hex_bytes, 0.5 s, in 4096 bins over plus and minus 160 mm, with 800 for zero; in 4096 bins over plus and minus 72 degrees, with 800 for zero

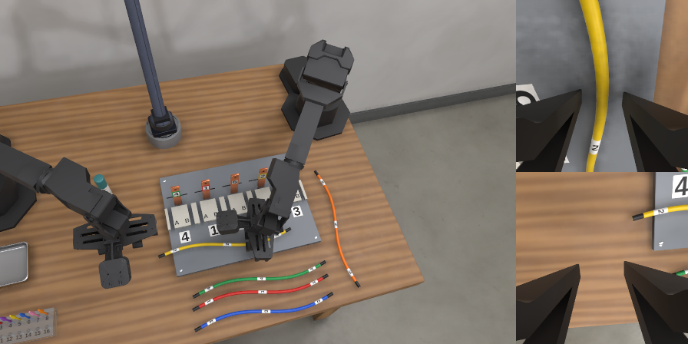R -214 829 275, 0 100 -1, 97 0 23, 30. L 49 972 342, -27 96 -5, 10 -2 -99, 28. Camera 999, 7 87 49, 100 -8 0

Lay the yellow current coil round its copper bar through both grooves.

8047FC7FE8008008008C87FA7D180380C7F27F6FFF
